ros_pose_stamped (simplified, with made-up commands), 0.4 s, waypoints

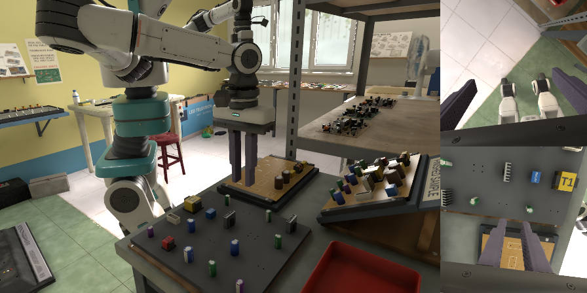R 301 -507 944, 0 0 -100, -66 75 0, 25. L 439 39 1118, 0 0 -100, 0 -100 0, 128. Base. Camera 170 -1041 1217, 14 93 -34, 99 -16 -4
right_pose: {position: {x: 0.3014, y: -0.5067, z: 0.9435}, orientation: {x: 0.354, y: -0.935, z: 0.001, w: 0.001}}
right_gripper: {position: 0.0252}
left_pose: {position: {x: 0.4387, y: 0.0390, z: 1.1185}, orientation: {x: 1.000, y: 0.000, z: 0.000, w: 0.001}}
left_gripper: {position: 0.1280}
base: {forward: 0.0000, left: 0.0000, turn_left: 0.000}

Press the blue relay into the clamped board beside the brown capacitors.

right_pose: {position: {x: 0.2257, y: -0.5392, z: 0.9319}, orientation: {x: 0.360, y: -0.933, z: 0.001, w: 0.003}}
left_pose: {position: {x: 0.4381, y: 0.0399, z: 1.1191}, orientation: {x: 1.000, y: 0.000, z: 0.001, w: 0.000}}
base: {forward: 0.0001, left: 0.0000, turn_left: 0.000}
